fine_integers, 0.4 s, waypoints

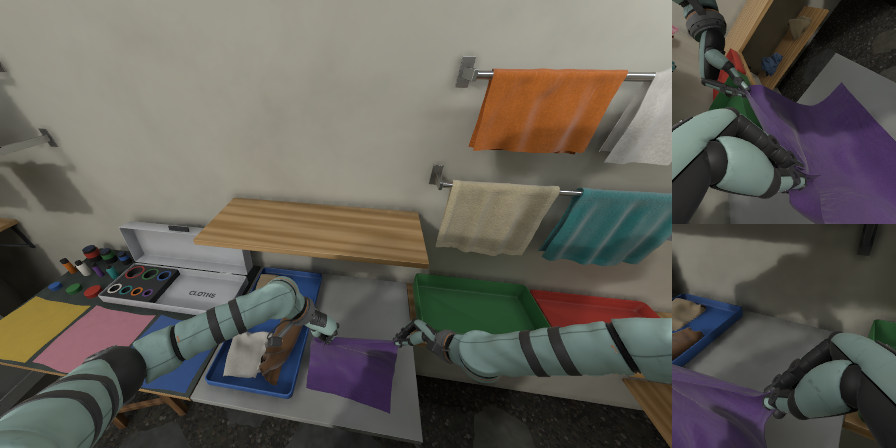R 428 -97 158, -10 67 -74, 99 5 -9, 0, tips 15 37 105, 18 44 106, 4 35 104. L 411 89 153, 14 1 -99, -5 100 0, 0, tips 14 -35 105, 18 -43 106, 3 -37 105. Base. Head 9 36. Camera 86 13 769, 80 12 -59, 15 -99 0
42818,-9671,15825,-17409,-17760,-5778,0,1489,3740,10473,1814,4403,10608,393,3514,10377,41117,8866,15311,-732,30041,42,0,1395,-3454,10529,1822,-4329,10588,309,-3733,10531,0,0,0,1489,6207

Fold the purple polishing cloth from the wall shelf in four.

46383,-9523,13625,-17456,-17743,-5767,0,1678,6759,8809,1542,2160,9468,496,2766,9919,44729,9076,13122,-660,28782,154,0,1705,-6657,8799,1529,-2185,9476,481,-2723,9851,9,0,-1,1489,6222
